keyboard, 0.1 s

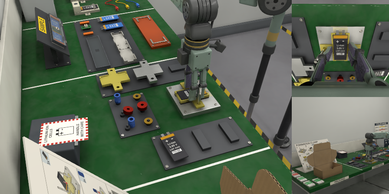R 119 545 673, 0 100 -1, 30 -1 -95, 47. Base. Camera 589, -2 65 76, 100 3 0

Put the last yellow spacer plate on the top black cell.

> z7
